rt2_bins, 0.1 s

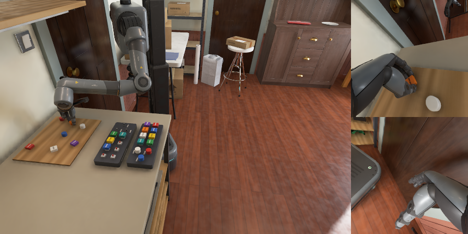R 28 -368 568, -25 1 -97, 97 0 -25, 96, tips 17 -13 122, 29 106 123, 6 107 125, -18 107 121. L 451 336 825, 1 -2 -100, -29 96 -2, 23, tips 17 -28 123, 25 -68 124, 6 -67 124, -13 -40 62. Base. Camera 271 1337 1468, -30 -76 -58, -93 36 1

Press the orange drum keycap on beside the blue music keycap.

0 128 128 128 128 128 128 0 128 128 128 128 128 128 128 128 128 128 128 128 127 130 135 128 128 132 235 128 128 128 128 128 128 128 128 128 128 128 128 128 128 128
